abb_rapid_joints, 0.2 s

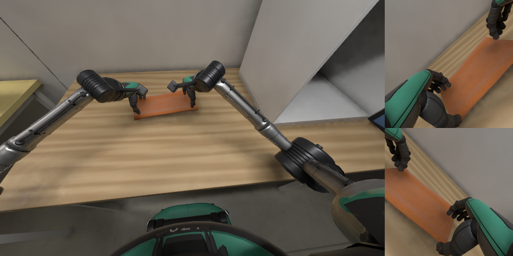R joints 48 23 -43 105 21 -78 33, 572 -41 883, 13 4 -99, 96 26 14, 63, tips 15 8 124, 21 86 125, 4 86 125, -13 86 122, -27 88 109. L joints 49 48 -45 113 34 -70 42, 560 165 877, 12 -2 -99, -98 14 -12, 64, tips 15 -7 124, 21 -86 125, 4 -86 125, -13 -86 122, -28 -88 109. Torso joints 221. Base. Head -6 46. Camera 144 -8 1261, 58 -7 -81, -10 -100 2
T_ROB_R: MoveAbsJ [47.8,22.8,-42.6,105.3,21.0,-78.4,33.4], vmax, fine, tool0;
T_ROB_R: g_MoveTo 63.1;
T_ROB_R: Set_thumb [14.8,7.9,124.4];
T_ROB_R: Set_index [20.9,85.7,125.4];
T_ROB_R: Set_middle [3.7,86.2,125.4];
T_ROB_R: Set_ring [-12.5,86.1,122.0];
T_ROB_R: Set_little [-27.4,88.4,109.1];
T_ROB_L: MoveAbsJ [48.9,48.2,-45.4,113.4,33.7,-70.3,42.4], vmax, fine, tool0;
T_ROB_L: g_MoveTo 63.7;
T_ROB_L: Set_thumb [15.2,-7.2,124.2];
T_ROB_L: Set_index [20.9,-85.9,125.4];
T_ROB_L: Set_middle [3.8,-85.8,125.2];
T_ROB_L: Set_ring [-12.8,-86.2,121.6];
T_ROB_L: Set_little [-27.7,-88.5,109.3];
Set_torso [221.3];
Set_base [0.0,0.0,0.0];
Set_head [-5.7,45.7];

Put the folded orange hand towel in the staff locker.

T_ROB_R: MoveAbsJ [47.0,22.6,-43.0,102.4,21.7,-75.0,31.4], vmax, fine, tool0;
T_ROB_R: g_MoveTo 63.0;
T_ROB_R: Set_thumb [15.0,7.4,124.4];
T_ROB_R: Set_index [20.9,86.4,125.4];
T_ROB_R: Set_middle [3.6,86.6,125.2];
T_ROB_R: Set_ring [-12.5,86.2,122.0];
T_ROB_R: Set_little [-27.3,88.4,109.1];
T_ROB_L: MoveAbsJ [47.1,47.2,-46.3,112.0,30.4,-69.0,44.4], vmax, fine, tool0;
T_ROB_L: Set_thumb [14.5,-6.5,124.5];
T_ROB_L: Set_index [21.2,-86.4,125.0];
T_ROB_L: Set_ring [-13.1,-85.4,122.4];
T_ROB_L: Set_little [-27.6,-88.5,109.3];
